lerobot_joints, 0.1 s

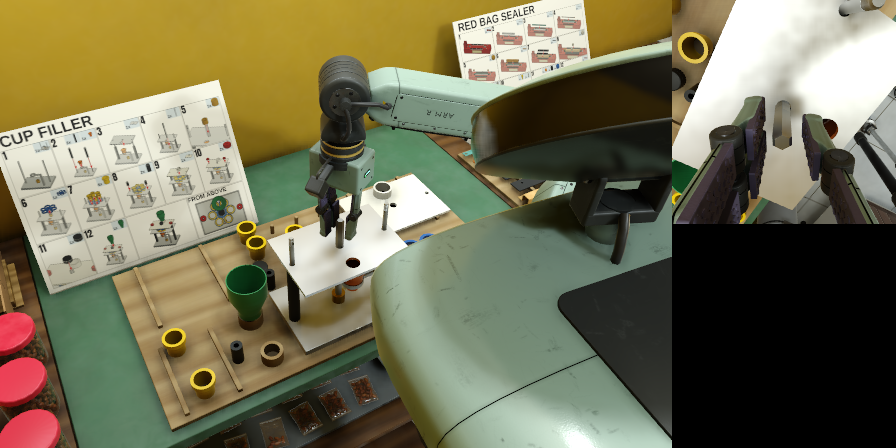R joints 59 109 -64 122 -59 101 -57, 572 49 207, 0 0 -100, -79 -61 0, 26. Torso joints 617. Base. Camera -91 338 864, 68 -29 -67, -38 -93 2
{"j1.pos": 59.1, "j2.pos": 109.5, "j3.pos": -63.5, "j4.pos": 121.8, "j5.pos": -59.2, "j6.pos": 100.5, "j7.pos": -57.2, "grip.pos": 22, "t1.pos": 616.9, "forward.pos": 0.0, "left.pos": 0.0, "turn_left.pos": 0.0}

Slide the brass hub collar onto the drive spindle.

{"j1.pos": 58.5, "j2.pos": 111.6, "j3.pos": -60.7, "j4.pos": 117.5, "j5.pos": -56.6, "j6.pos": 103.7, "j7.pos": -58.7, "grip.pos": 22, "t1.pos": 616.9, "forward.pos": 0.0, "left.pos": 0.0, "turn_left.pos": 0.0}
